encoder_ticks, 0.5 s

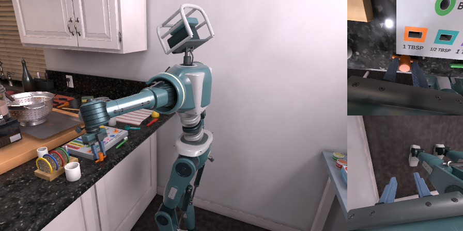R joints 2 26 -113 24 29 19 -112, 3 -334 478, -8 26 -96, -21 94 28, 40. L joints 89 71 -110 114 -92 80 35, 339 338 945, -21 2 -98, -12 -99 1, 31. Torso joints 485. Base. Camera -352 1055 1529, 36 -86 -37, -92 -40 2
2068,2349,760,2324,2380,2270,769,40,3055,2860,797,3345,1003,2961,2449,31,485,0,0,2048

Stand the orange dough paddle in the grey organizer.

2068,2348,760,2322,2380,2270,769,40,3072,2869,809,3357,1015,2985,2450,17,485,0,0,2048
